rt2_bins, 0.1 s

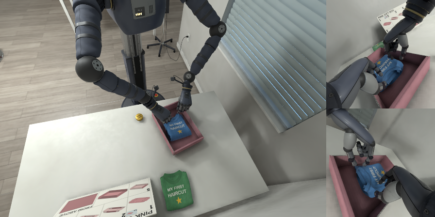R 498 -73 855, 11 13 -99, 85 50 16, 12, tips 15 28 125, 15 65 125, 6 43 74, -10 40 66, -22 39 60. L 483 32 855, 10 -34 -94, -84 47 -26, 7, tips 15 -31 124, 15 -62 125, 6 -43 74, -10 -40 66, -21 -39 60. Base. Camera 840 -350 1677, -43 31 -85, 52 85 5

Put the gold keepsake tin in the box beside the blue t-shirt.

0 126 125 133 130 126 126 224 128 128 128 128 128 128 128 128 128 128 128 128 128 128 128 127 131 133 126 126 129 236 128 128 128 128 128 128 128 128 128 128 128 128 128 128 128 128 128 128
